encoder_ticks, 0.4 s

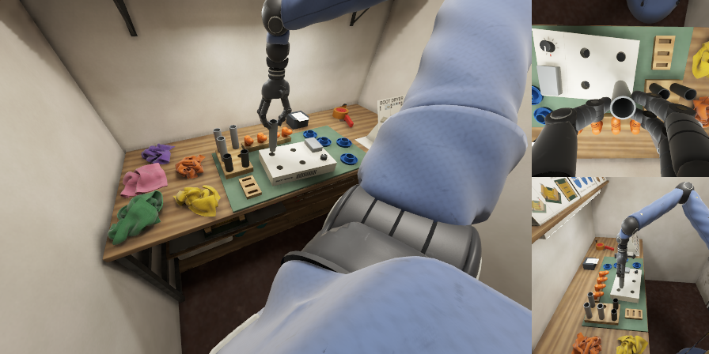R joints -10 125 5 113 -68 28 59, 584 -607 261, 2 1 -100, 43 90 1, 28, tips 0 -25 176, 15 27 178, -15 25 177. Torso joints 609. Base. Head -46 44. Camera 111 -67 629, 50 -51 -70, -72 -70 0
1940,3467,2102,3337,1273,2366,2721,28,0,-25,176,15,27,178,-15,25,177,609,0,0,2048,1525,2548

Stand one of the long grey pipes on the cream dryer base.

2096,3495,1920,3391,1299,2377,2687,14,0,-7,169,15,11,173,-15,11,173,610,0,0,2048,1525,2548
